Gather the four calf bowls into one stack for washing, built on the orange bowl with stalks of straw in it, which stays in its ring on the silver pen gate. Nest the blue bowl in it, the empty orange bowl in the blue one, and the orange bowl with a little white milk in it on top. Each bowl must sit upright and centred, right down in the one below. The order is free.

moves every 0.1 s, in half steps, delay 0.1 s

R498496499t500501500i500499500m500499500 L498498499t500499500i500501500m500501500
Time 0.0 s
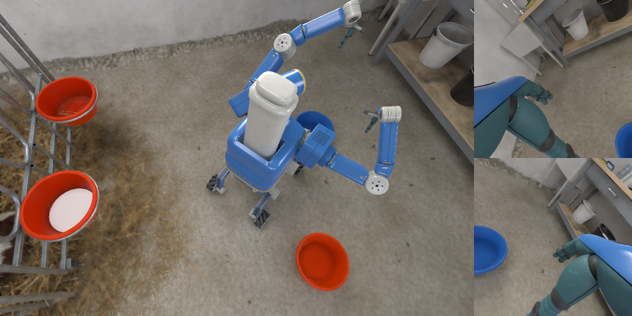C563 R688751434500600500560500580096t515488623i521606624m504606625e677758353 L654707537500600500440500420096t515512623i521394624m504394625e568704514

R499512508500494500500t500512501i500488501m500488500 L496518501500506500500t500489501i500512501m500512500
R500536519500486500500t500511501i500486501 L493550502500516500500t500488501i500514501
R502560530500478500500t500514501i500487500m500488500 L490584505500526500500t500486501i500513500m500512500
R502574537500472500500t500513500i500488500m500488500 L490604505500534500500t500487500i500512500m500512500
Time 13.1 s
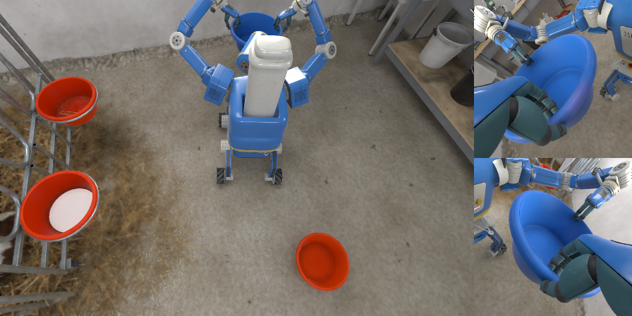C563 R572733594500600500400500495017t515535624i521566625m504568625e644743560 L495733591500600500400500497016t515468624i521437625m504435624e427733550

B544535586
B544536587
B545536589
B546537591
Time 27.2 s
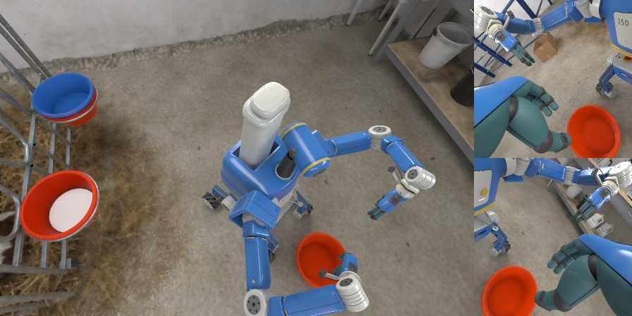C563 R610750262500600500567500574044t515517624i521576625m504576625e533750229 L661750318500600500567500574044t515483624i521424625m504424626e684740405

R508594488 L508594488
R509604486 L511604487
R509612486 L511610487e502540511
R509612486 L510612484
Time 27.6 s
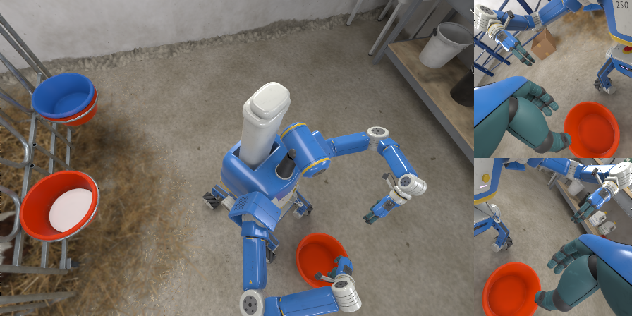C563 R611766260500600500567500574044t515517624i521576625m504576625e529759229 L663766316500600500567500574044t515483624i521424625m504424626e685747408

R508612488500502500500 L510612484
R509612486e478546507 L510612484500502500500
R509610486 L512610485
R507610486 L511610487
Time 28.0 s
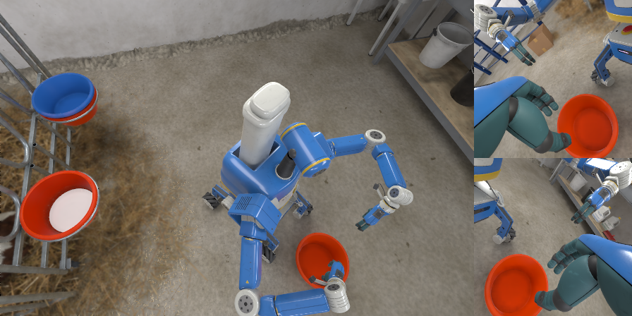C563 R613789257500600501568500574044t515517624i521576625m504576625e524770230 L665788313500600500568500574044t515483624i521424625m504424626e685756408

R509612486 L511612487e499548491
R509610486 L511610487e498544493
R509610486 L512610485
R509612486498502499500 L512612485
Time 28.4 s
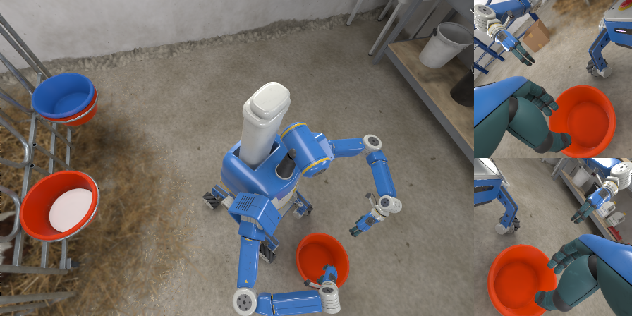C563 R615811254500600501568500574044t515517624i521576625m504576625e522779232 L667811310500600500568500573044t515483624i521424625m504424626e685766407

R511610487 L510610484
R509608486 L509608486
R509612486 L512610485
R509612486 L512612485e489554473
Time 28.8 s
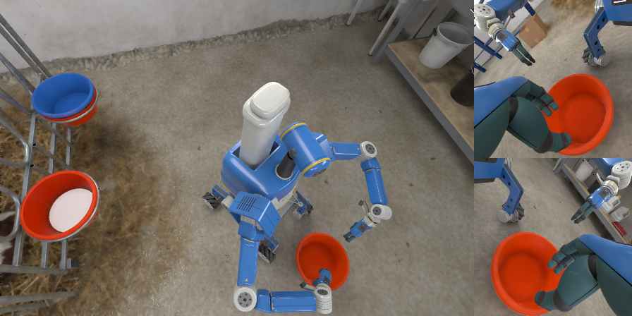C563 R617834251500600500568500573044t515517624i521576625m504576625e522790235 L669834307500600500568500573044t515483624i521424625m504424626e684778404

R508608488 L512608485498502499500
R509602486 L509602486
R508586488 L508586490
R507568492 L507568492501500498500
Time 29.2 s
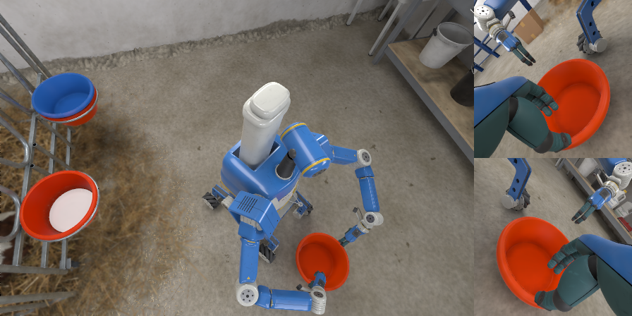C563 R619856249500600500568500573044t515517624i521576625m504576625e525799240 L672856304499600500569501573044t515483624i521424625m504424626e681789398

R504538495 L504538495
hold
hold
hold
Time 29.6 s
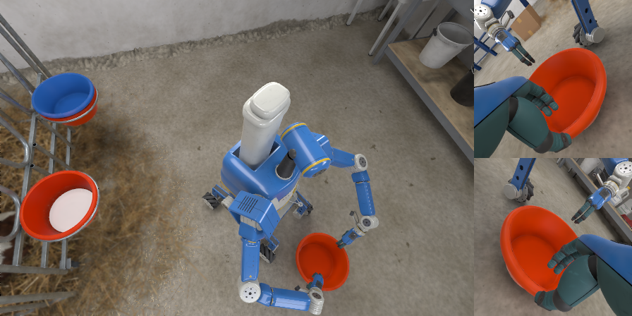C563 R620866247500600500568500573044t515517624i521576625m504576625e527803242 L673866303500600500569500573044t515483624i521424625m504424626e679794395

hold
R502522501t500505500i500495500m500495500 L502524501t500495500i500505500m501505500
R502548501500502500500 L502550501
R501562503t500501500i500499500m500501500 L500564500t500497500i500502500m500501500
R500554500t500507499i500496499m500499500e512518513 L500554500t501490498i500506499m500503499
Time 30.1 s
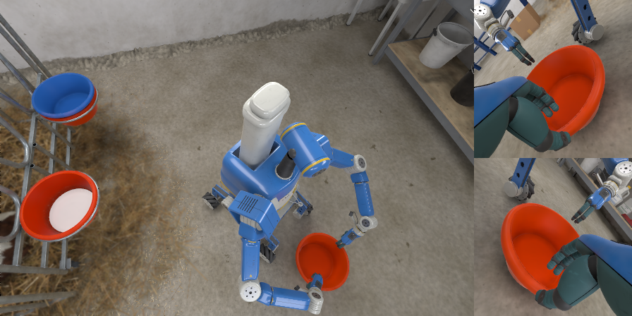C563 R621870247500600500569500573037t515521624i521573625m504572625e528805243 L673870303500600500569500573037t515479624i521427625m504427626e678796394

R500544500t500501500i500499500e512512508 L500542500t500497499i500503499
R500532500t500505500i500496500m500497500 L499532502t500493499i500506499m500504499
R499516502t501510498i500492499m500495499 L500518500t499504501i500498501m500499500
R500504500t500499500i500501500m500499500
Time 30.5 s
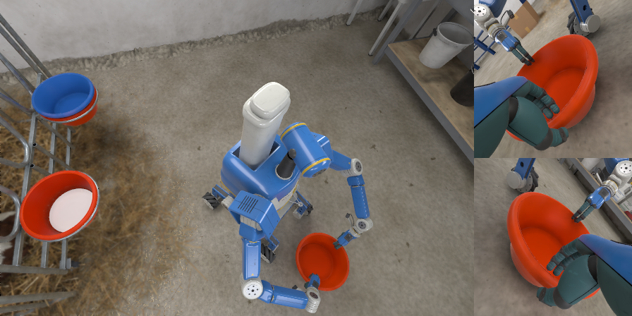C563 R621880248500600500569500572032t515524624i521570625m504572625e530808245 L673880303500600500569500573027t515473623i521432624m504430625e675801392

Li500497501
Rm500502501
Rt500497501
Rt500503500i500496500m500495500 Lt500495500i500506499m500504500
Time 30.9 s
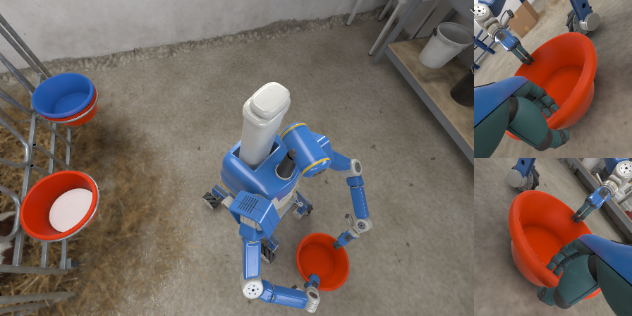C563 R621881248500600500569500572032t515524624i521571625m504571625e531809246 L673881303500600500569500573033t515477624i521429626m504429625e675802392

Rt500504500
Rt500505500i500495500m500495500 Lt500495500i500506500m500504500
Rt500504500i500495500m500499500 Lt500496500i500499500m500504500
Rt500503500i501500500m500500499 Lt500496500m500504500
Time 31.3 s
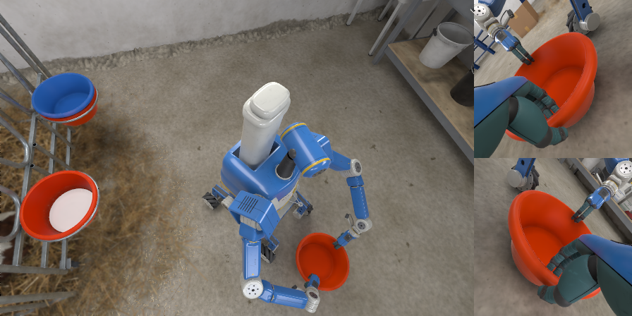C563 R621881248500600500569500572024t515527624i521567625m504567626e531809246 L673881303500600500569500573024t515472624i521433626m504432625e675802392

Rt500503500i500501500 Lt500496500m500499500
Rt500503500 Lt500496500m500499500
Rt500503500m500501500 Lt500496500
Rt500503500 Lt500496500
Rt500503500 Lt500496500
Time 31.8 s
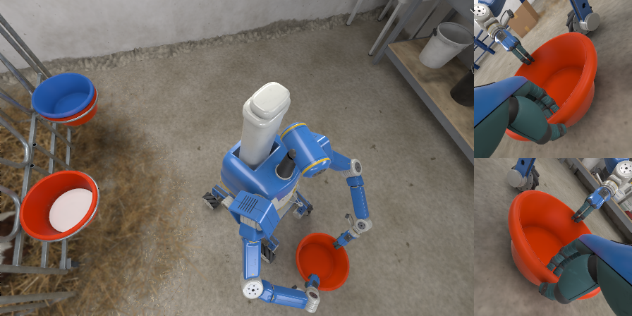C563 R621881247500600500569500572020t515532624i521567626m504568625e531809246 L673881303500600500569500573019t515466624i521431625m504432626e675802392

Rt500503500 Lt501496498i500503499m500502499
Rt500499500i500499500 Lt502486495i500511498m500507498
Rt501510497i500492498m500497499 Lt503476489i500517495m500510496
Rt502520492i499485495m500493498 Lt503473488i499518494m500511496
Rt503527488i499481493m500491497
hold
Ri500482494
Rm501492497
hold
L500496500
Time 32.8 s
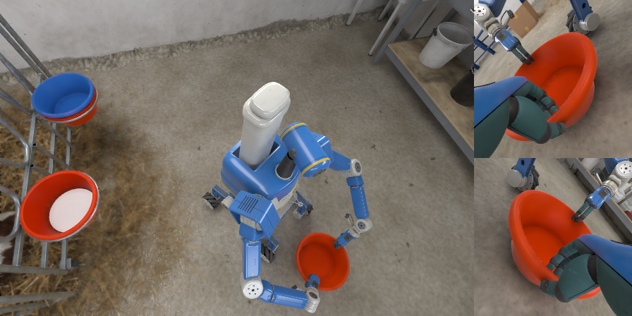C563 R621881247500600500569500572015t516536623i522565625m505566624e531809246 L673881303500600500569500573015t515464624i520434625m504434625e675802392

R499490502 L500490500
R499478502 L500478500e508486503
R500460500 L500458500e514476509
R501442498 L500440500e517468512
R500420500 L500422500e519462518
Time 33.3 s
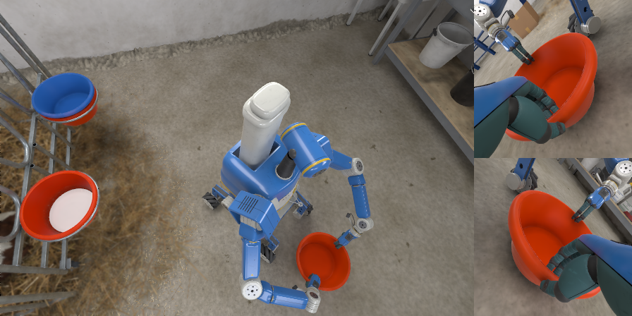C563 R621876247500600500569500572014t516536623i522565625m505566624e530807245 L673876303500600500569500573014t515464624i520435625m504434625e676799392

R500400500 L500400500e521456518
R499386502 L499388502e522448521
R499382502 L499382502e521446518
R497384503 L497382503e520442516
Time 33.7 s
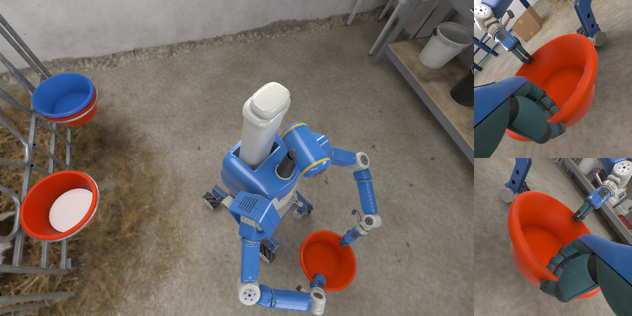C563 R621857248500600500569500572014t516536623i522565625m505565624e526800240 L673857303500600500569500573014t515464624i520435624m504434625e680791397

R499382504 L496382505e518442515
R496382505 L496382505e515446512
R495382507 L495384507e512446513
R495380507 L495382507
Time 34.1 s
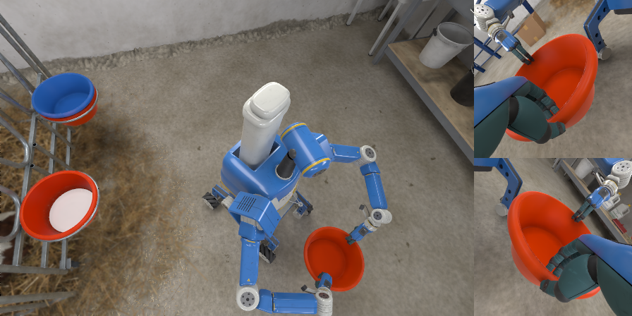C563 R620834248500600500569500572014t516536623i522565625m505565624e525791235 L672834304500600500569500573014t515464624i520435624m504434625e684779400

R495384509 L495382509500498500500
R493384508500498500500 L492382510
R492382510 L492382512
R492384512 L492384512e504446506
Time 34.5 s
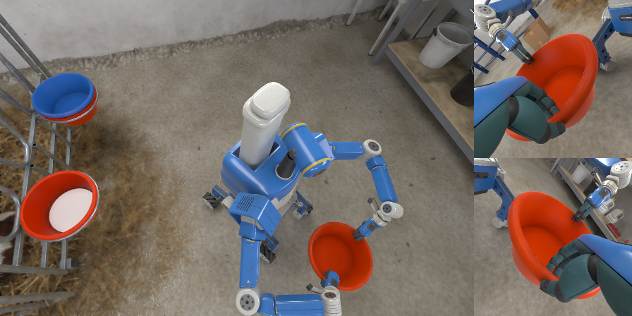C563 R619811250500600500568500573014t516536623i522565625m505565624e525781232 L671811306500600500568500573014t515464624i520435625m504434625e686769403

R491382514 L491384514
R491384514 L488384515
R491384514 L488384515
R488386515e515446493 L488384517
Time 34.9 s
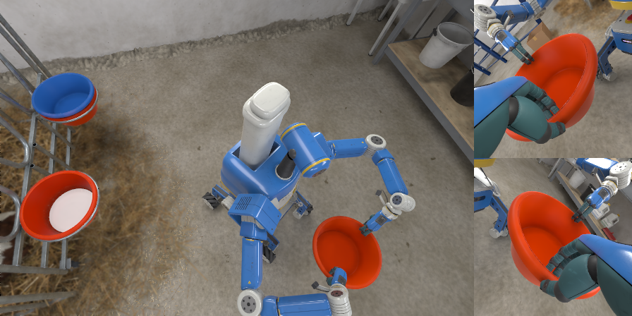C563 R617789252500600500568500573014t516536623i522565625m505565624e527772230 L669789308500600500568500573014t515464624i520435624m504434625e686759404

R488382517e519440494 L488384517
R488384517 L487384519500498500500
R488386517500498500500 L488386517
R488384517 L487384519
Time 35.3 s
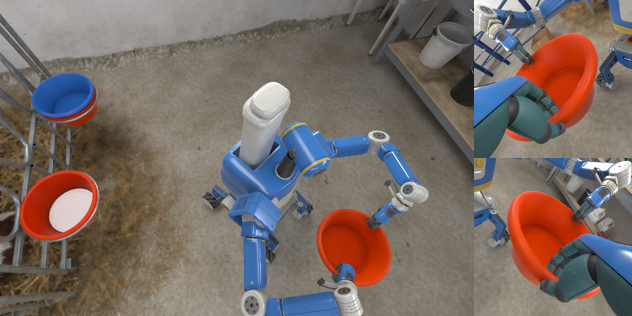C563 R615766255500600500568500573014t516536623i522565625m505565624e530761229 L667766312500600499568500574014t515464624i520435625m504434625e686749403

R488384517 L487386519e494450481
R490386516 L489386517e492446482
R488390515 L488390517
R489400513 L488400515
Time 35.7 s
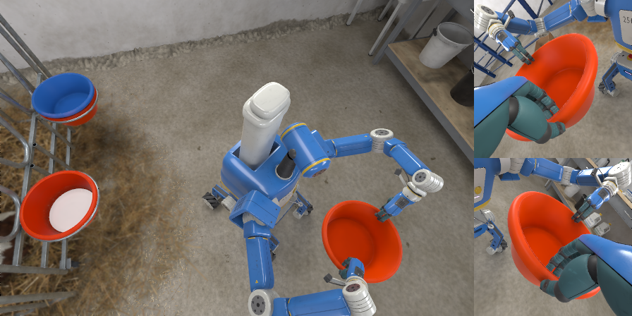C563 R613744259500600500568500574014t516536623i522565625m505565624e537750229 L665744315500600499568501574014t515464624i520435625m504434625e685740401

R492418512 L491418514
R495442509 L494442511502498501500
R496470505 L496470505t502474488m501509497
Re497490501
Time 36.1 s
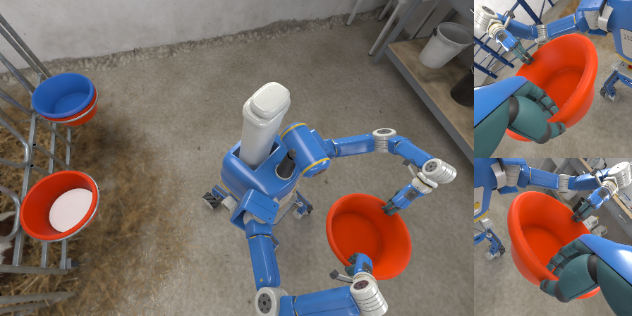C563 R612730261500600500568500574014t516536623i522565625m505566624e542740231 L663730317500600500567500574014t515464624i520435625m504434625e683733397

hold
hold
hold
hold
R497498501
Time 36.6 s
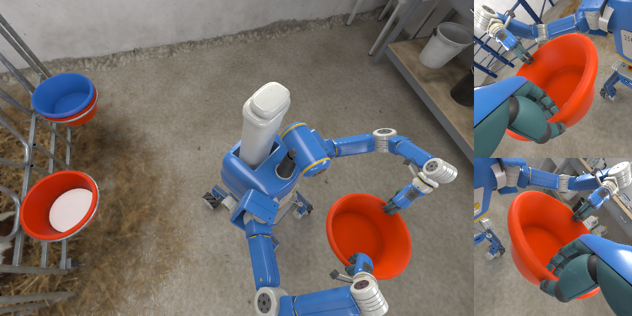C563 R611730261500600500568500574014t516536623i522565625m505565624e541739231 L663730317499600500567500574014t515464624i520435625m504434625e683732396

L499498502501500498500
R497498501
hold
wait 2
B500499499
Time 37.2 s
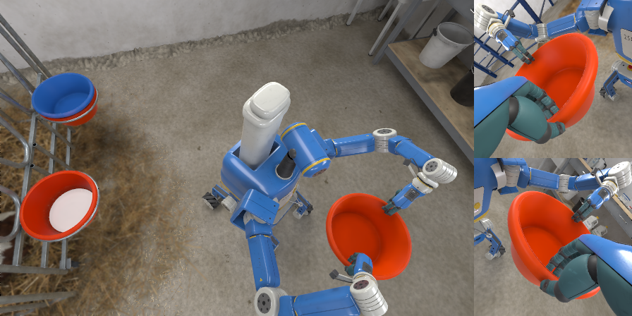C563 R611730261500600500568500574014t516536623i522565625m505566624e541739231 L663730317500600500567500574014t515464624i520435625m504434625e683732396

B498497496
L497496501 B496493490
B493489484
B491485479
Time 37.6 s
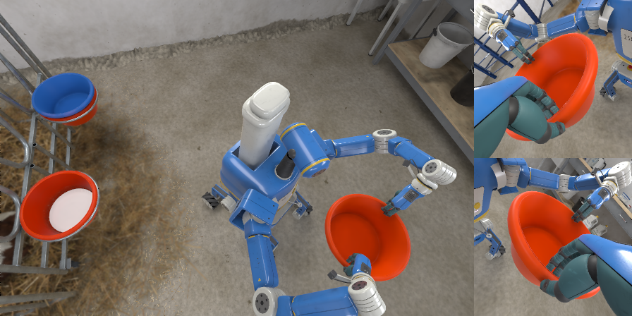C563 R609730260500600500569500573014t516536623i522565625m505566624e538739231 L661730316500600500568500573014t515464624i520435625m504434625e682732394

B488481474
B486477469
B484474463
B482471458
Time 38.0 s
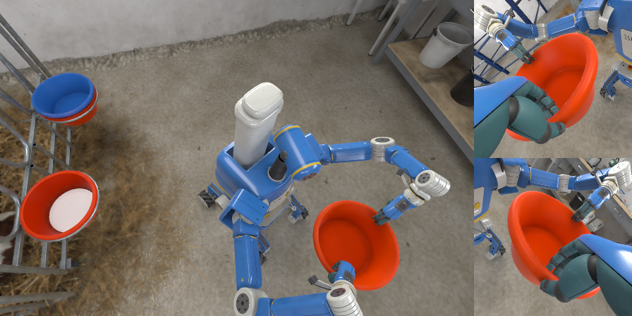C563 R592730253500600500574500567014t516536623i522565625m505566624e520740230 L649730305500600500573500568014t515464624i520435625m504434625e675732382

B479468453
B477465449
B474461444
B473458440
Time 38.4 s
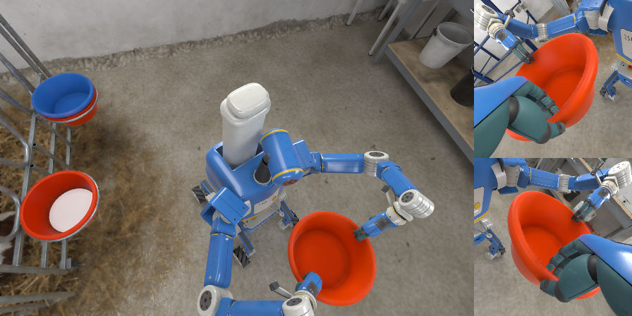C563 R562730246500600500582500557014t516536623i522565625m505566624e487740232 L625730290500600500582500558014t515464624i520435625m504434625e662732362

B471456436
B469454431
B467452429
B465448424
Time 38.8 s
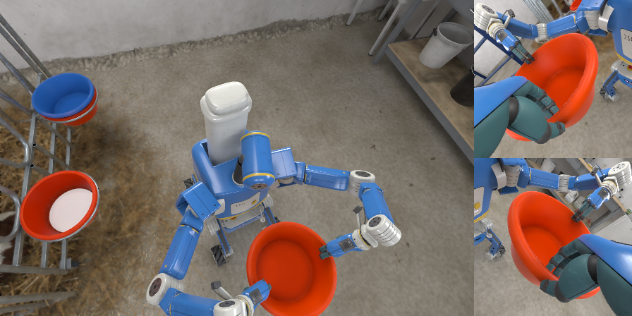C563 R519730241500600500591499541014t516536623i522565625m505566624e443740241 L589730273500600500591500542014t515464624i520435625m504434625e638732338

B464447423
B462445419
B461444417
B460443415
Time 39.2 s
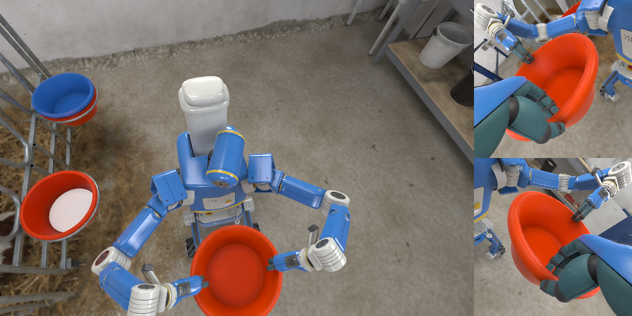C563 R466730247500600500598500520014t516536623i522565625m505566624e392739264 L541730262500600500598500521014t515464624i520435625m504434625e604732315

B459441413
B458440411
B459440412
B458440410
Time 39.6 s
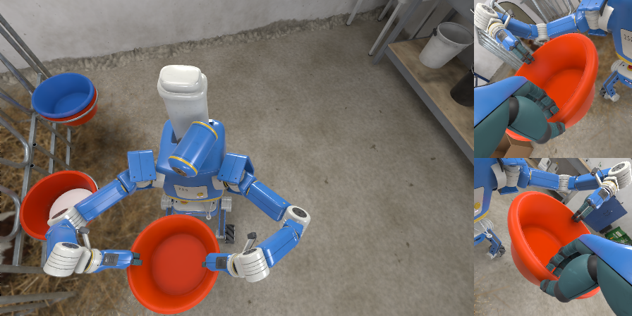C563 R410730267501600500600499495014t516536623i522565625m505566624e343739302 L487730263500600500600500496014t515464624i520435625m504434625e561732298

B457439409
B457439410
B457439410
B458439411
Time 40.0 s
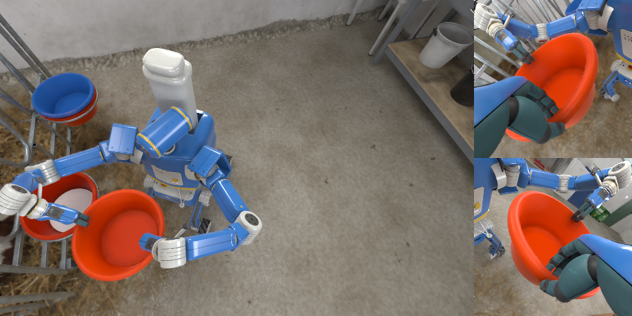C563 R360729302500600500595500469014t516536623i522565625m505566624e304740353 L433730279500600500595500470014t515464624i520435625m504434625e513732293

B459439412
B460440413
L496502501500500500500 B460442414
B461444416
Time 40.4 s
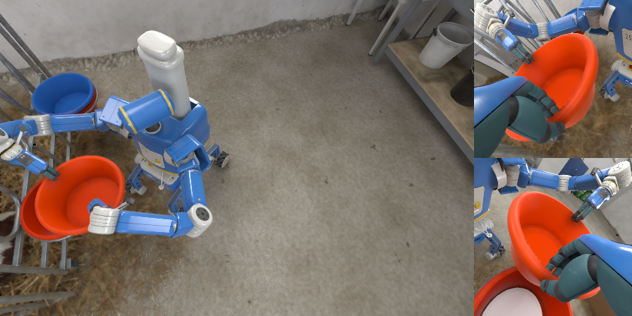C563 R320730348501600500584499446014t516536623i522565625m505566624e278740413 L384730307500600500585500447014t515464624i520435625m504434625e464732300

R506496500 B463446419
R508496496501498503500 B463447420
B464449423
R508492501 B465450426
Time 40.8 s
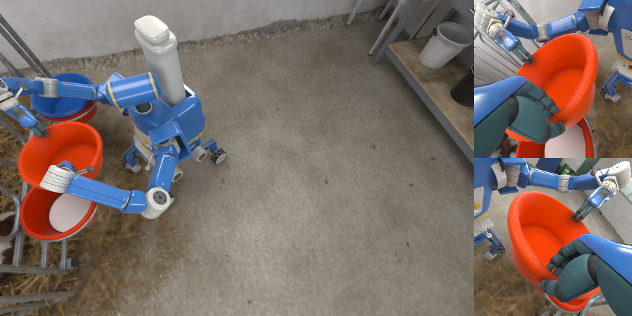C563 R294730398501600500569499428014t516536623i522565625m505565624e270740470 L347730343500600500570500428014t515464624i520435625m504434625e425732318

B467452430
B470455435
B471457438
B473460442
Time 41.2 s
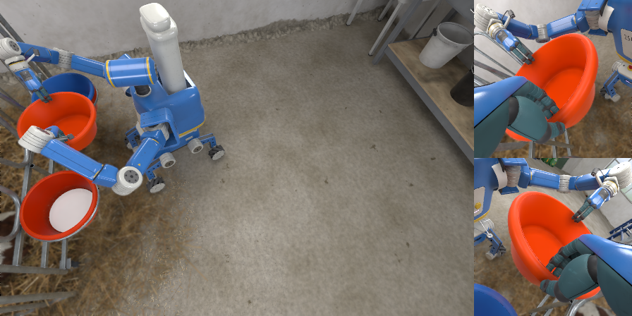C563 R283730446500600500553500415014t516536623i522565625m505565624e274739521 L324730381500600500553500415014t515464624i520435625m504434625e395732340

L503496499 B476463446
B478466450
B480470456
B482473460
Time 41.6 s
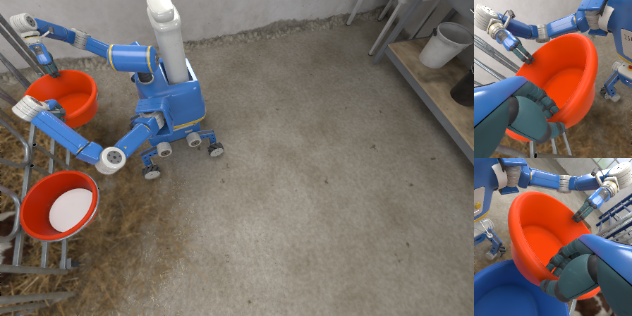C563 R282730484500600499539500408014t516536623i522565625m505565624e284739559 L311730413500600500539500408014t515464624i520435625m504434625e375732361

B485476466
B488479471
B490483476
B492487481
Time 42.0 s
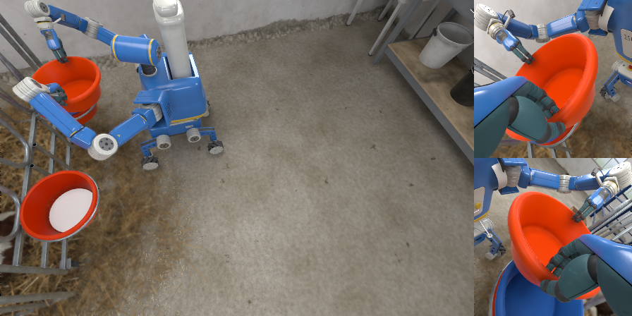C563 R284730508500600500529500404014t516536623i522565625m505565624e294739583 L306730435500600500530500405014t515464624i520435625m504434625e364732377

B494491487
B497495493
hold
hold
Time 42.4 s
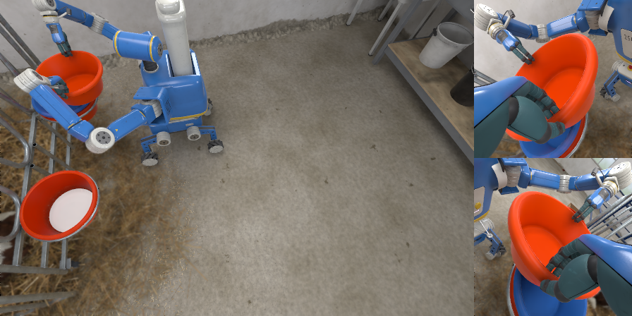C563 R285730518500600500525500403014t516536623i522565625m505565624e298739592 L304730444500600500526500403014t515464624i520435625m504434625e360732383

hold
hold
hold
R477496500 L477496500
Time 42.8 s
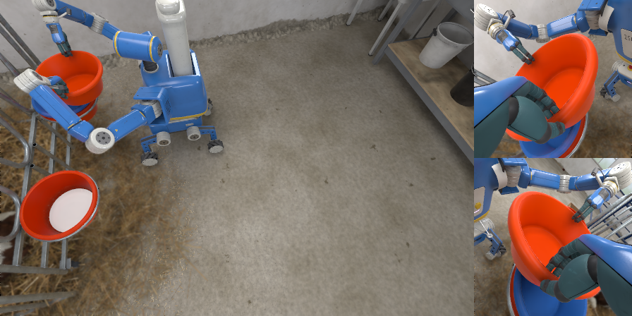C563 R285730517500600500525500403014t516536623i522565625m505565624e298739592 L304730443500600500526500403014t515464624i520435625m504434625e360732383

R449496499 L449496499
R418500498 L418500498
R403504497e489484464 L407504498
R401520498e492484469 L403520499
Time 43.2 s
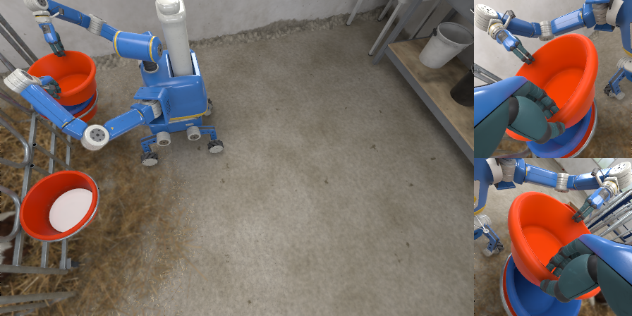C563 R274730517500600500525500403014t516536623i522565625m505565624e297739588 L293730443500600501526501403014t515464624i520435625m504434625e353732387

R409542499e490500475 L411542500
R432570499501498503500e488528487 L432570499499498502500
R456586499e494546506 L458588500
R481588500e499548521 L481588500
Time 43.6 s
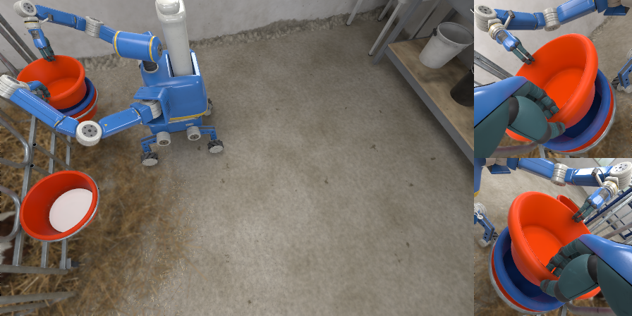C563 R257741516500600500526500404014t516536623i522565625m505565624e295739583 L277741443500600501526501404014t515464624i520435625m504434625e344735394

R496576501 L496574501
R502558501 L502558501
R502546501t503524489i498481493 L504546499
R502534501500500500500 L502534501
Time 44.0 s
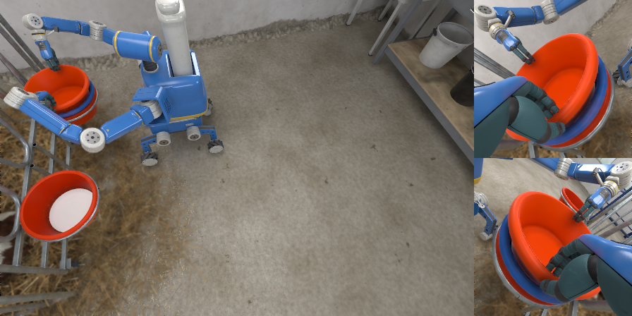C563 R255756516500600500526500403014t516536623i522565625m505565624e295748588 L275756443500600500526501404014t515464624i520435625m504434625e345743390

R504526501 L502526501
R502518501 L502518501e503504497
R502512501 L503512499
R502506501 L503504499
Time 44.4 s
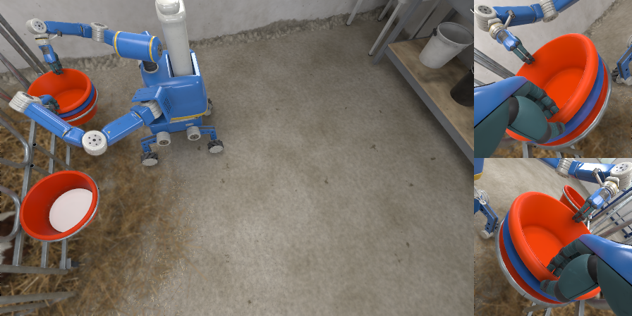C563 R255762516500600500526500404014t516536623i520565625m505565624e295752590 L275762443500600501526501404014t515464624i520435625m504434625e346747388

L502500501
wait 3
Rt502519493i500486496m500494498 Lt502480492i500512497m500507498
Rt501506498i500495499m500498499 Lt500493498i500504499m500502499
R500496500t500499500i500501500m500501500 L503494499t500501500i500499500m500499500
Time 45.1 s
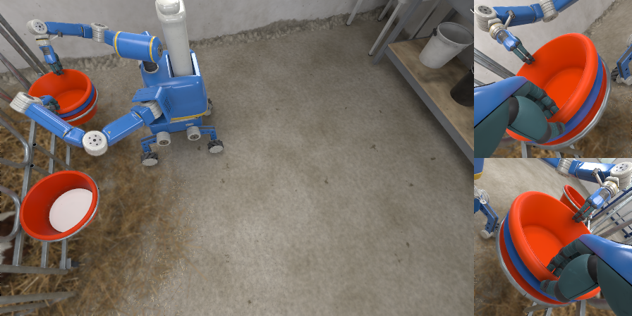C563 R256762517500600500526500404015t516536623i521565625m504565624e295753590 L275762443499600501526501404014t515464624i520434625m504434625e347747388

R500492500t500497500i499503500m500503500 L502492501t500503500i500497500m500497500
R502480501t500495500i500505500m500505500 L500480500t500505500i500495500m500495500
R502466501t500483500i500513500m500513500 L502466501t500518500i500487500m500488500
R503448499t500485500i501509500m500509501 L502446501t500516500i500490500m500492500
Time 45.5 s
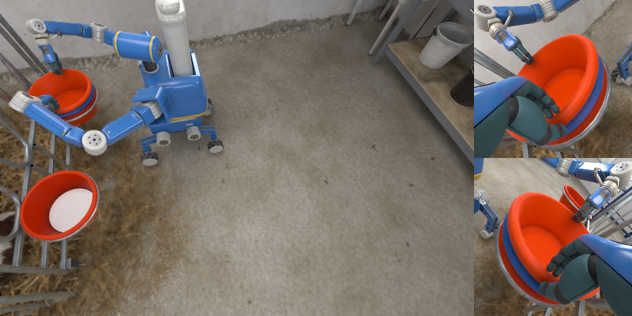C563 R255760517500600500526500403024t516531624i520570625m504570624e295752589 L275760443500600500526500404023t514468624i520430625m504429625e346746388

R506432500i500504500m500504501e497460484 L506434500i501497500m500497500
R525422501t499496500i500499500 L523424502m500501500
R548424502i500499500 L548424502t501501500
R573448503 L575448504
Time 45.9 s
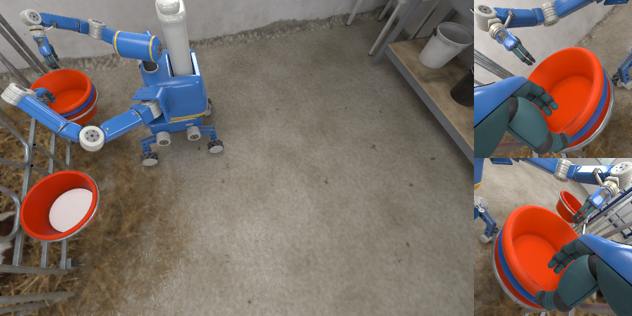C563 R258747517500600500526500404044t515518624i521576625m504576625e295745587 L278748443500600500526500404043t514482624i521424625m504424625e345740390

R594472504 L594472504
R600490504 L600490504e564500457
R599494504e524502545 L596494505501502498500e565498462
R584496503 L583496504
